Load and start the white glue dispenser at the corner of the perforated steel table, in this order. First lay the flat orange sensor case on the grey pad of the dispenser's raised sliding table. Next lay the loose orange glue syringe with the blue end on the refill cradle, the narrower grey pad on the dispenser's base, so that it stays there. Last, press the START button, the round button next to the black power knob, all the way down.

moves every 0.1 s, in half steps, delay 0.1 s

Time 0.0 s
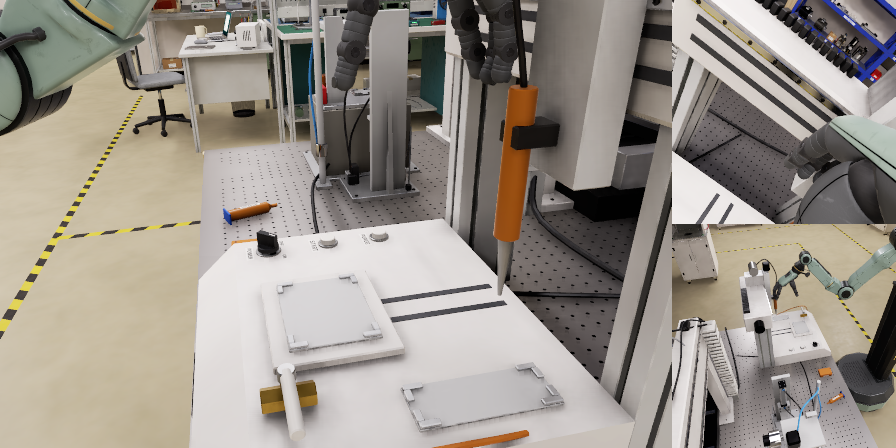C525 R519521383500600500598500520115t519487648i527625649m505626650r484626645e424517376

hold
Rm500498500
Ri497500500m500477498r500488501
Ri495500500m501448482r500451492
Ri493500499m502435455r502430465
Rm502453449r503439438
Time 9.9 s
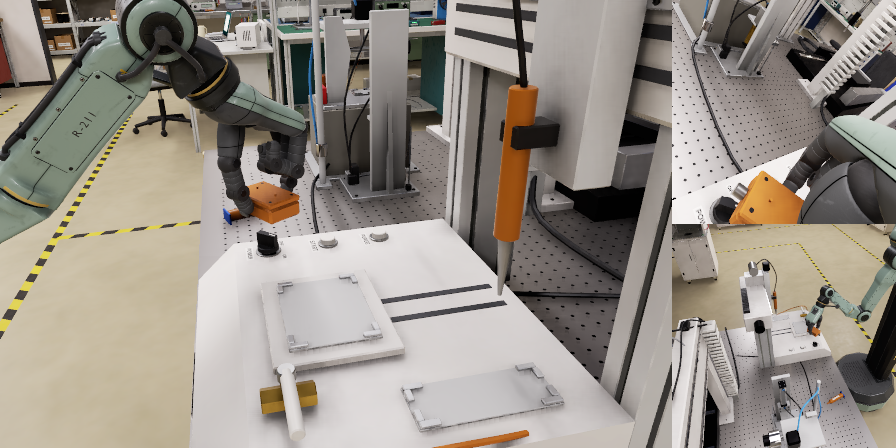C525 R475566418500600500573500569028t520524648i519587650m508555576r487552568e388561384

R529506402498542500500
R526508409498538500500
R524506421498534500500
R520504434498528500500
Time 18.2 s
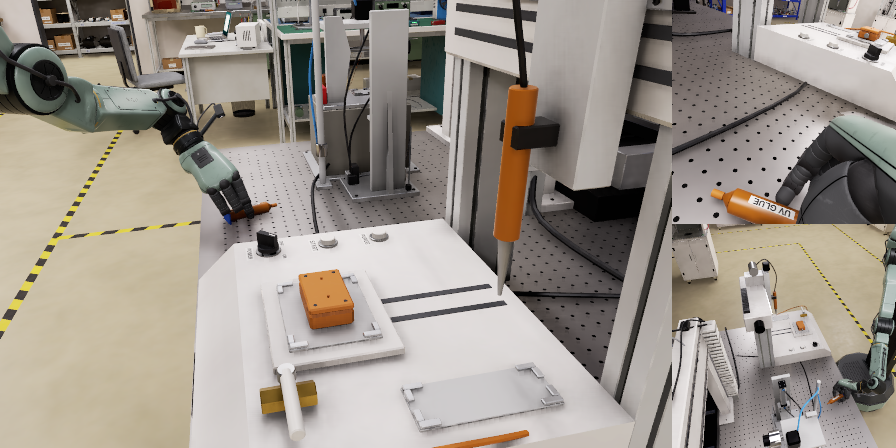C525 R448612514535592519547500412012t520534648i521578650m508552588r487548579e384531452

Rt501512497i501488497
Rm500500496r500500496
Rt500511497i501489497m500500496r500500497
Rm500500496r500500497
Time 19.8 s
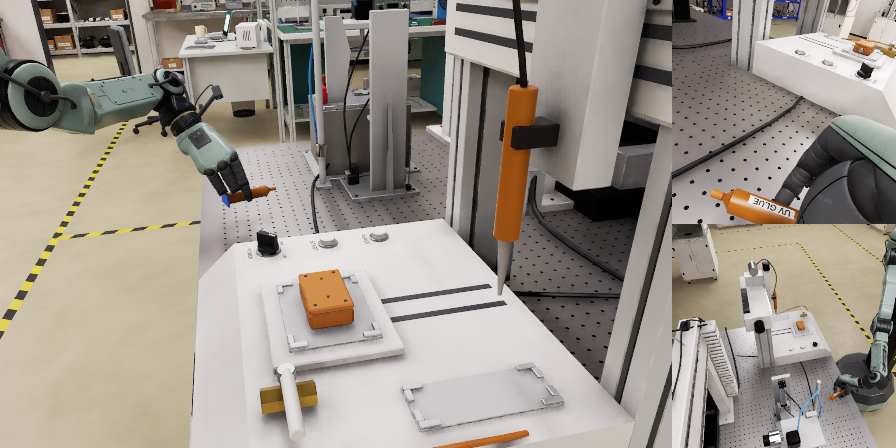C525 R449601513535592519547500412009t520537648i521575650m508554576r487551567e383536448

R532462434500504500500
R539462419498506500500
R542462412498506500500
R542462412500506500500
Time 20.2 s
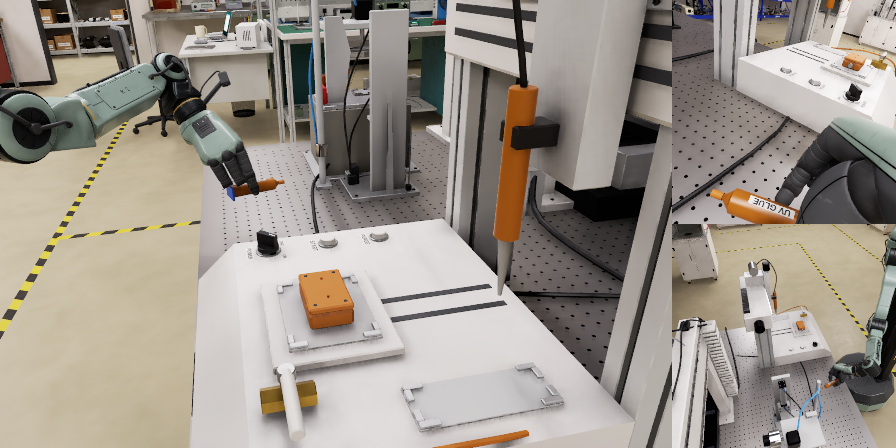C525 R456592498535592517544500410009t520537648i521575650m508554576r487551567e384545437

R542462410500508500500
R542462410498508498500
R542462410498508498500
R542462412498506500500
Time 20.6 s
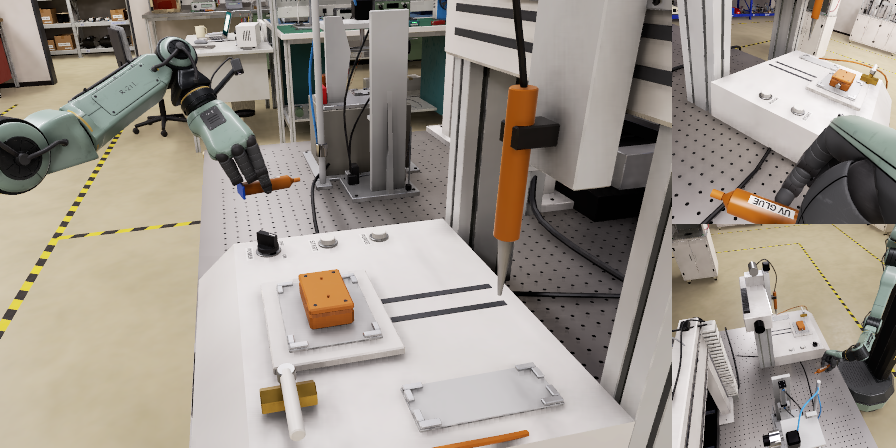C525 R465584478535592516540500408009t520537648i521575650m508554576r487551567e386551425

R542462412498506500500
R542462410498508498500
R542462412500508498500
R542462412500508500500
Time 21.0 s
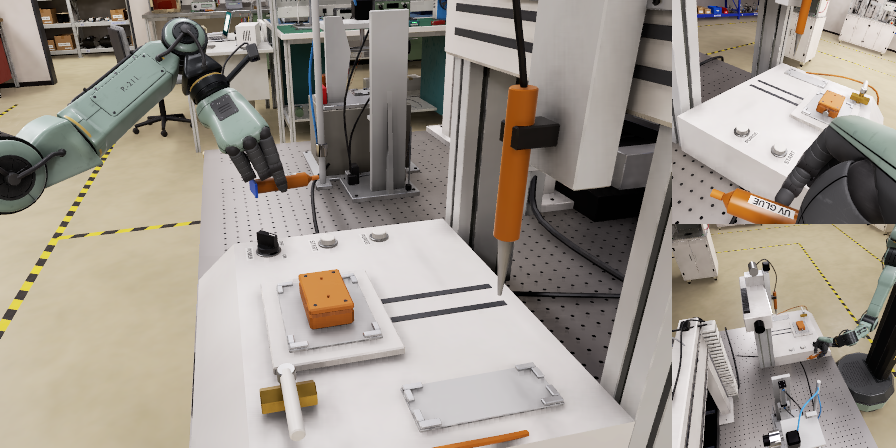C525 R475575458536592514535500406009t520537648i521575650m508554576r487551567e388554416

R542462410498506500500
R542464410498506498500
R540466410498508498500
R537470407498508500500
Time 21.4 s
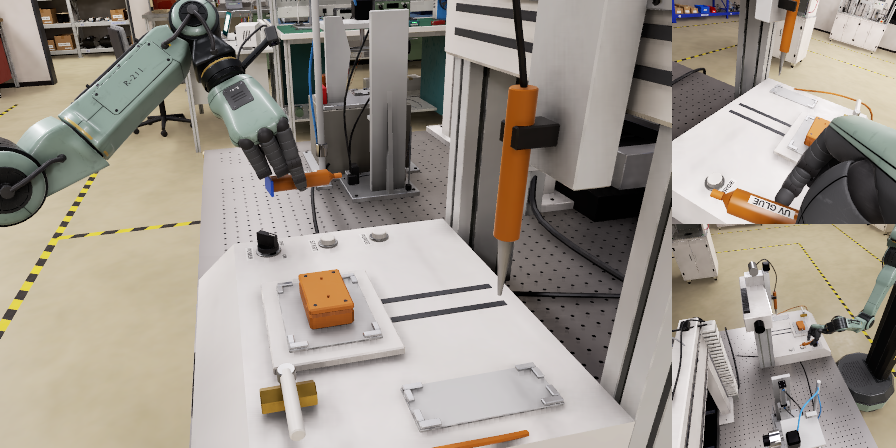C525 R484567438536592512531501405009t520537648i521575650m508554576r487551567e392555410

R535476405500506500500
R535482401500506498500
R531488402498508498500
R526494400498508498500
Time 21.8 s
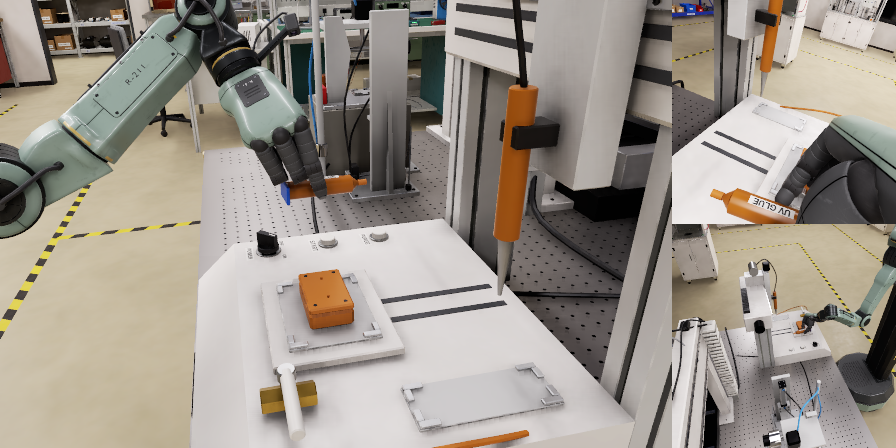C525 R491563419536593511527501404009t520537648i521575650m508554576r487551567e396556403

R526500398500506498500
R524506397500506498500
R520510397498506498500
R522514399498506498500
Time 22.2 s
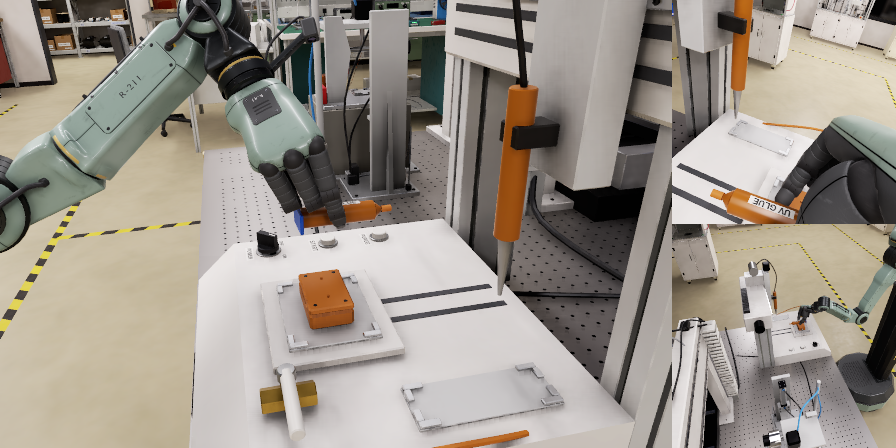C525 R498563394537592509522501402009t520537648i521575650m508554576r487551567e397557395

R526516400500506498500
R531518402
R533518403500504498500
R536516409
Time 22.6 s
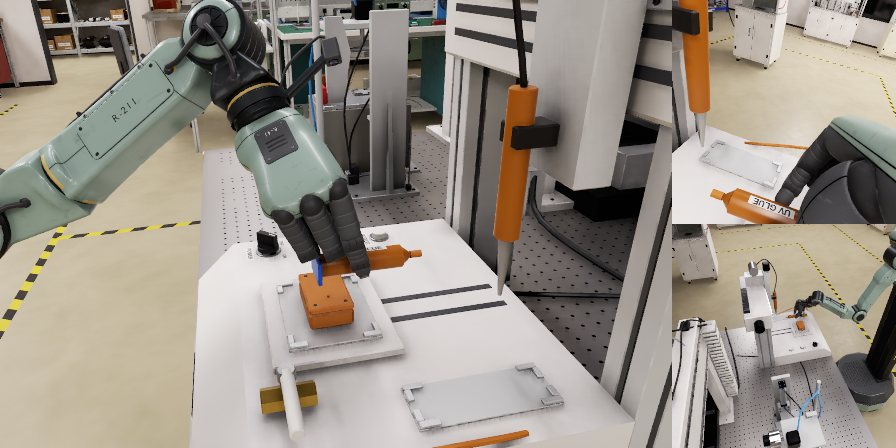C525 R504567372538592508519501402009t520537648i521575650m508554576r487551567e398557387

R537516419
R535516429498502500500
R531514440
R529510453
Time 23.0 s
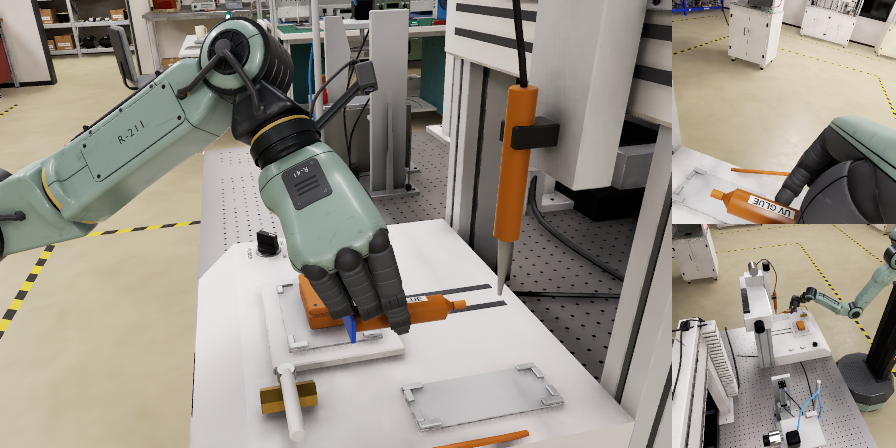C525 R512570354538592507517501402009t520537648i521575650m508554576r487551567e402556381

R523508466
R513504482
R503500495
hold
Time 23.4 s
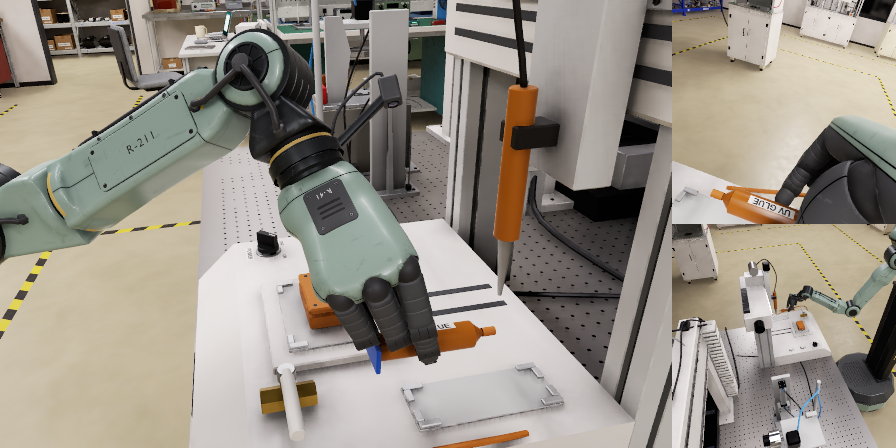C525 R516572347538592507517500401009t520537648i521575650m508554576r487551567e406554378

hold
R517508503
R535516506
R548522508
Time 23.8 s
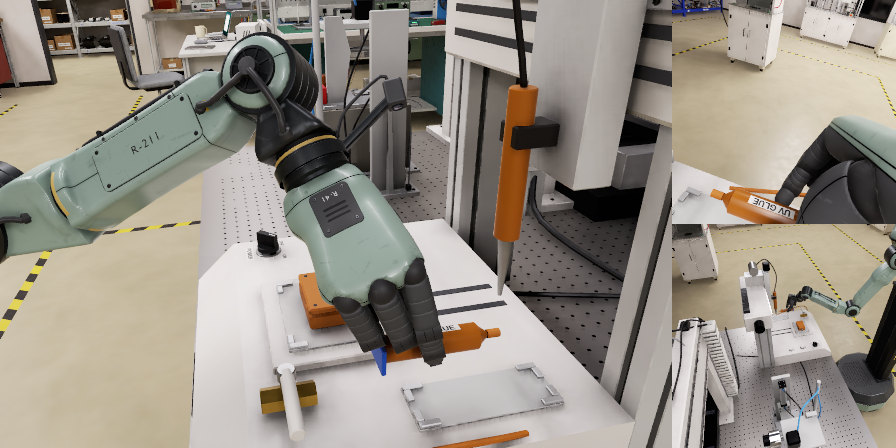C525 R517572348538592507517500401009t520537648i521575650m508554576r487551567e406554378

R554526509500500498500
R548530508
R537534506
R521534503
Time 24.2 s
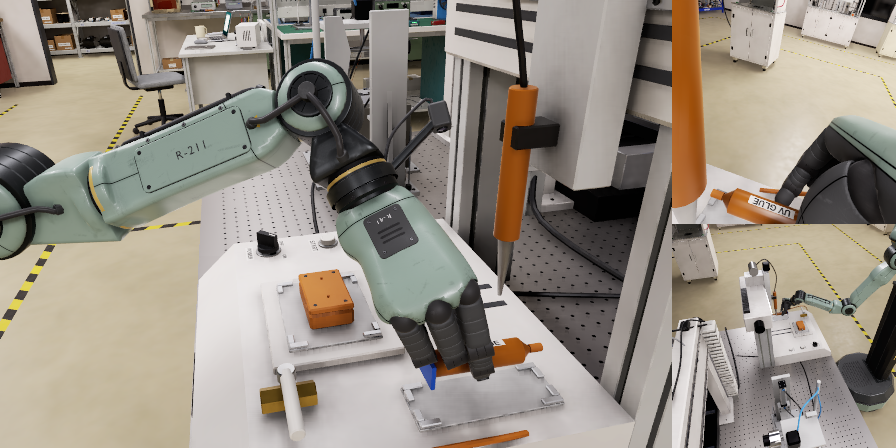C525 R529579350538592507517500401009t520537648i521575650m508554576r487551567e414550379

R506534501
R500528500
R498520500t500508498i501492498
R500510500t500503499i500497499
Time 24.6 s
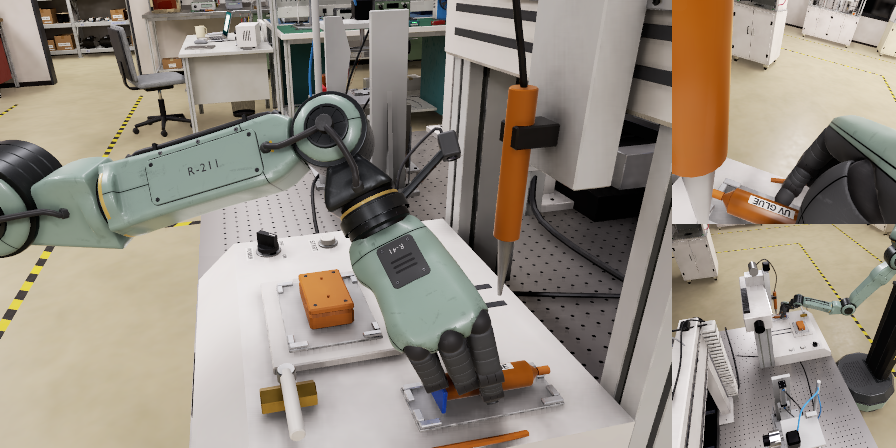C525 R531586350539592507517500401009t520537648i521575650m508554576r487551567e415549379

Rt500499500i500501500
hold
Rt500499500i500501500
Rt500499500i500501500
Rt500497500i499503500
Rt500494500i499506500m500499503r500499504
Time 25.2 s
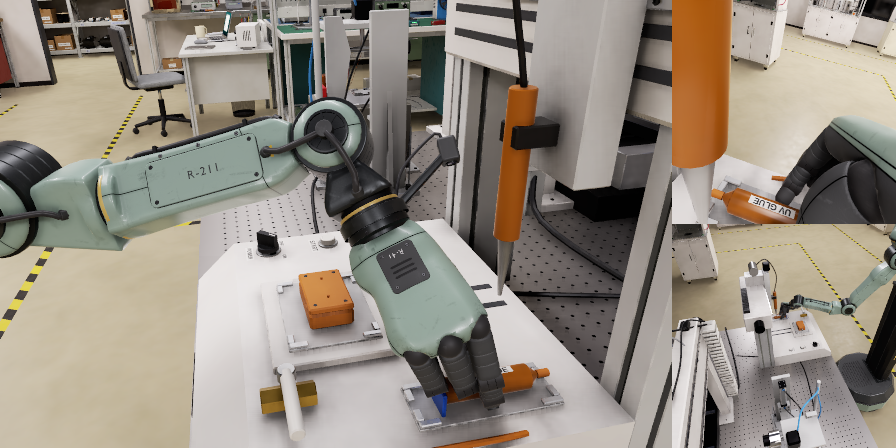C525 R531587350539592507517500401011t519535648i521577650m508554576r487551567e414549379

Rm500497505r500497507
Rm500499509r500497508
Ri500502500m500499508r500499507
Rm500501506r500500505
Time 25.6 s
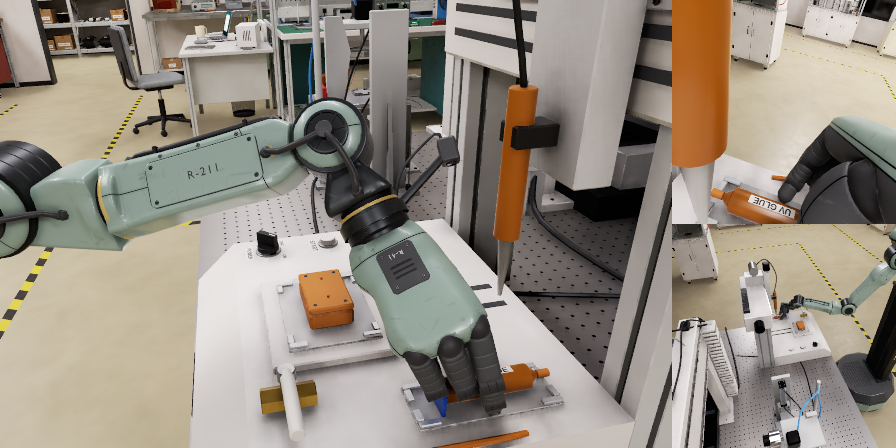C525 R531587350539592507517500401019t519529648i520583650m508551581r487548573e414549379

Rm500501504r500500504
Rm500500503
Rm500500502
R498496500t500497500i499503500
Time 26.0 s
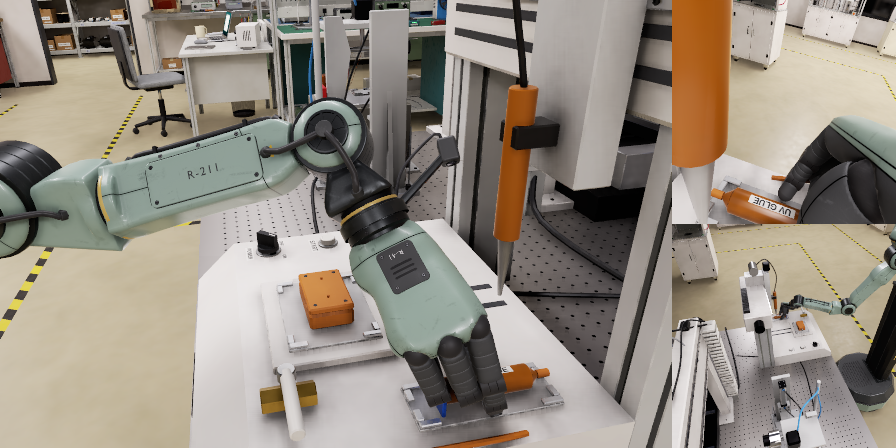C525 R531587350539592507517500401020t519529648i520584650m508552589r487548579e414549379

R498480500t500496500i499504500
R494460499
R478444500500496500500
R460442501500494502500
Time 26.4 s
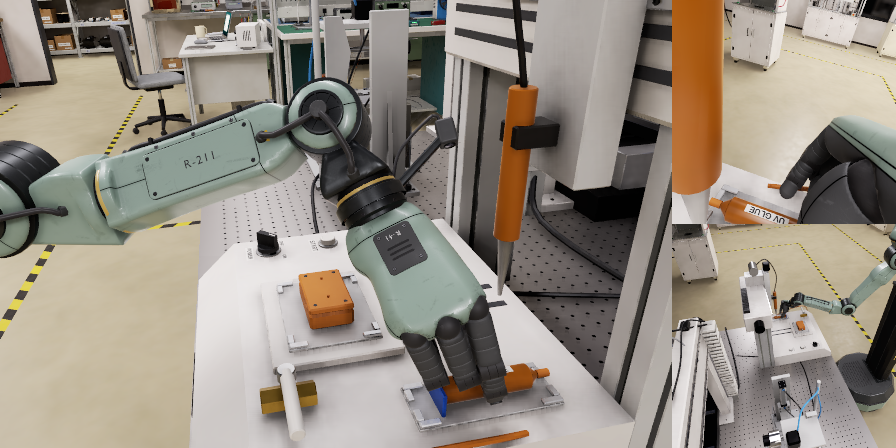C525 R530581350539592507517500402026t519525648i519588650m508552589r487548579e414549379

R443448501500490500500
R436458504500484500500
R438470506500484500500
R446476507500486502500
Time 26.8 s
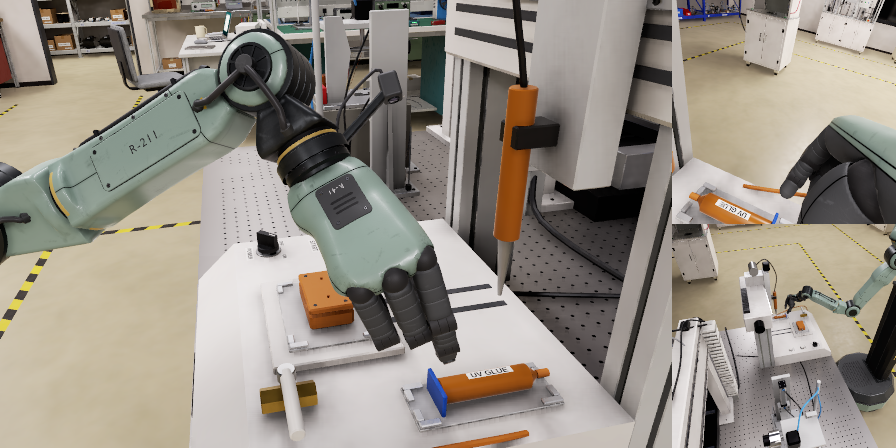C525 R519571351538592510525500403026t519525648i519588650m508552589r487548579e406554378

R456482505500490502500
R466488504500492500500
R480494501500494500500
hold
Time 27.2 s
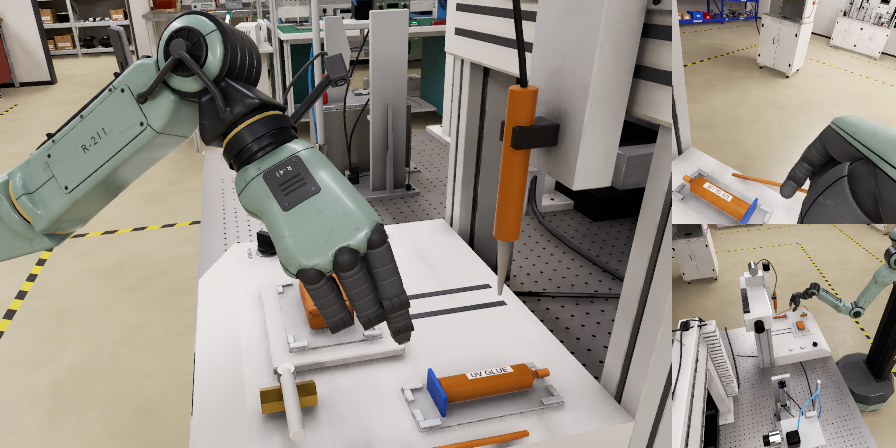C525 R508567352537592513533499406026t519525648i519588650m508552589r487548579e398557378

hold
hold
hold
Rt518508501i500509500m499502504r500500502
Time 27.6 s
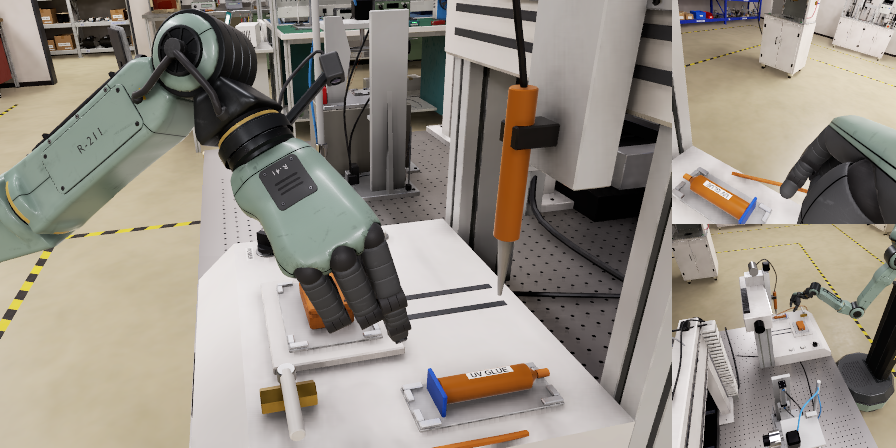C525 R508567352537592513534500406026t519525648i519588650m508552589r487548579e398558378

Rt548530492i502540495m498514538r500499518
Rt562554474i507567481m495565561r496530556
Rt545572454i510566471m497617535r492591556
Rt503574446i510538477m500616493r492617522
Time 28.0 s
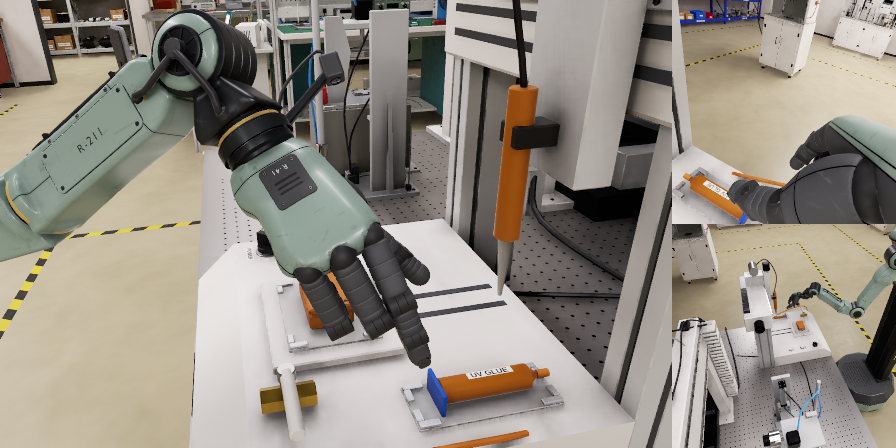C525 R508567352537592513534500406033t577562635i523641640m505587645r485557621e398558378

Rt485551461i509516486r495597480
Rt488521483i506507493m502513490r499535483
Rt495500501i499493507m500491508r500507494
Rt497482513i490455529m499446525r501471517
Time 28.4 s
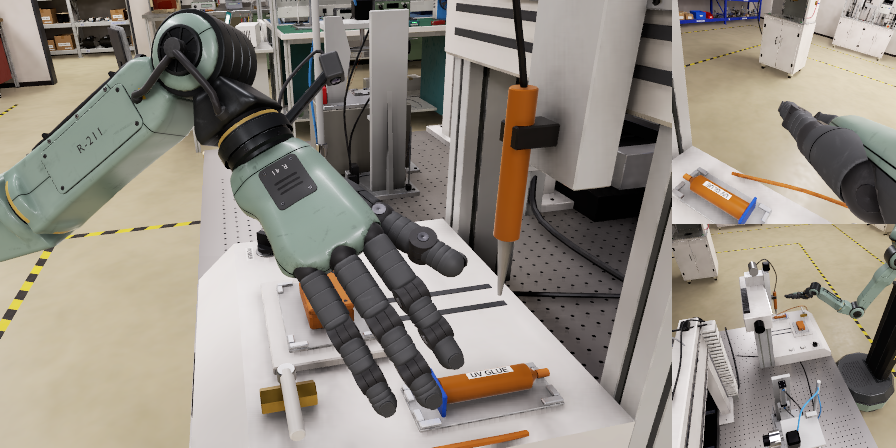C525 R508567352537592513534500406031t573623588i533667621m506680626r478668622e398558378

Rt487466517i488414532m500396502r504420515
Rt473452510i494406518m502391458r507389475
Rt462450496i500432500m503431445r507414444
Rt471465491i502470495r504462446
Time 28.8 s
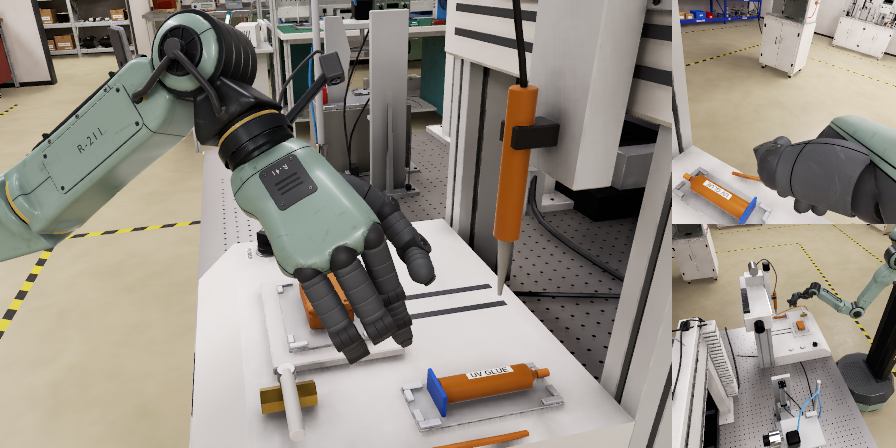C525 R508567352537592513534500406000t558591606i521590654m506574633r483585638e398558378

Rt483481496i501491497
Rt493494497i500497499m500499493r501499492
R501500504t496496498i500498500m500500494r500501495
R498502523496492503500i500498500r500501496
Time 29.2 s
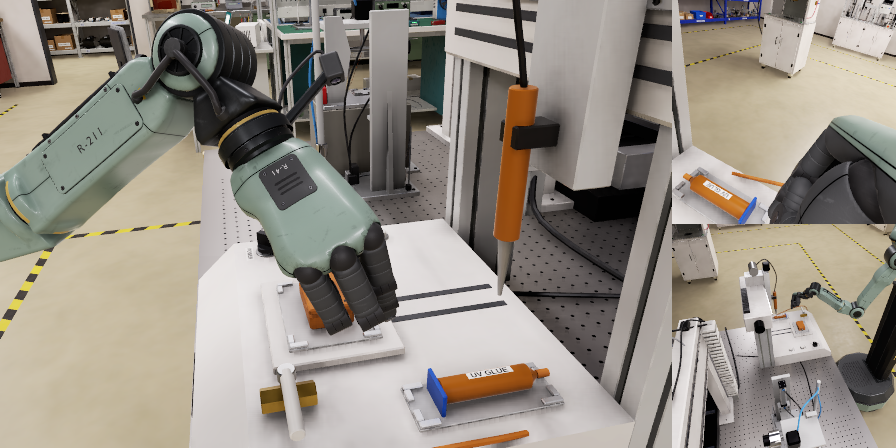C525 R508567352537592513534500406000t530556599i523559649m508552594r487548584e398558378

R493502546493480505500i500499500
R489502569491470506500
R486502587487464506500
R486504598485462507500
